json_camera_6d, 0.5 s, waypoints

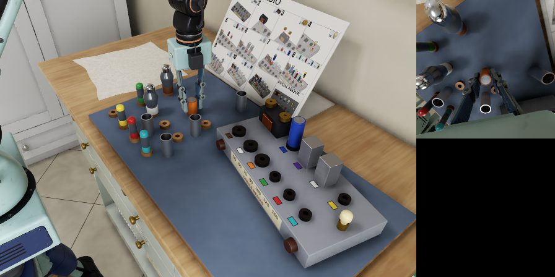R -45 -101 935, 0 75 66, 92 -26 30, 29. Base. Camera 600, 0 -75 -66
{"arm": {"position": [-0.045, -0.101, 0.935], "rotation": [-0.400, -0.603, 0.691, 0.917, -0.263, 0.301], "gripper": 0.029}, "base": [0.000, 0.000, 0.000]}

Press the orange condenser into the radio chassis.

{"arm": {"position": [-0.043, -0.120, 0.914], "rotation": [-0.400, -0.602, 0.691, 0.917, -0.263, 0.301], "gripper": 0.001}, "base": [0.000, 0.000, 0.000]}
